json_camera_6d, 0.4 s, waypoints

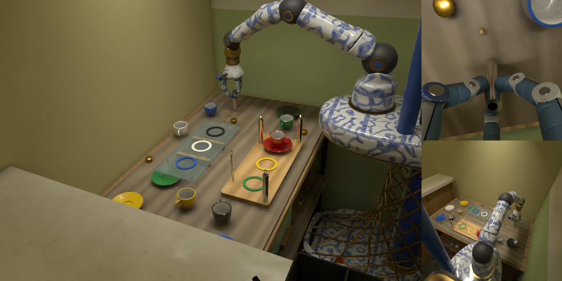R 106 -207 1707, 7 84 53, -30 -49 82, 11, tips 0 -13 145, 12 6 145, -12 7 145. Base. Camera 839, -7 -84 -53
{"arm": {"position": [0.106, -0.207, 1.707], "rotation": [-0.950, 0.219, -0.221, -0.303, -0.489, 0.818], "gripper": 0.011, "thumb": [0.000, -0.013, 0.145], "index": [0.012, 0.006, 0.145], "middle": [-0.012, 0.007, 0.145]}, "base": [0.000, 0.000, 0.000]}

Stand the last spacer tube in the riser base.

{"arm": {"position": [0.105, -0.233, 1.690], "rotation": [-0.950, 0.219, -0.221, -0.303, -0.489, 0.818], "gripper": 0.000, "thumb": [0.000, 0.003, 0.136], "index": [-0.010, -0.006, 0.130], "middle": [0.009, -0.005, 0.131]}, "base": [0.000, 0.000, 0.000]}
